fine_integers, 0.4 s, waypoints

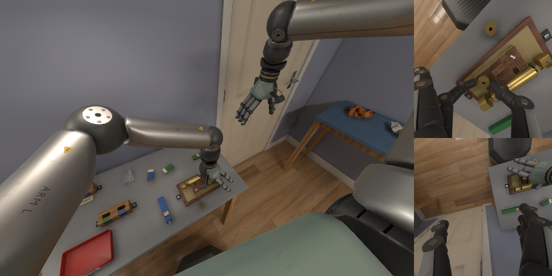R 501 -380 351, 0 0 -100, 0 100 0, 126, tips 0 -75 145, 23 74 147, 0 74 147, -23 74 147. L 429 -149 68, -1 0 -100, 59 81 0, 24, tips 0 21 145, 23 -98 133, 0 -20 147, -23 -102 130. Base. Camera 131 -31 690, 66 -23 -71, -34 -94 0
50123,-37970,35126,-12,-31405,-26,12610,0,-7531,14509,2303,7364,14674,0,7364,14674,-2303,7364,14674,42935,-14935,6750,-9785,-29798,40,2389,0,2140,14501,2303,-9799,13319,0,-2019,14670,-2303,-10207,12973,0,0,0

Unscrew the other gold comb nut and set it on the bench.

50128,-37909,35083,-10,-31412,-3,12610,0,-7529,14510,2303,7361,14675,0,7361,14675,-2303,7361,14675,42986,-14936,6634,-21131,-23234,-2,2378,0,2150,14477,2303,-10226,12862,0,-1974,14647,-2303,-10251,12933,34,-31,-3
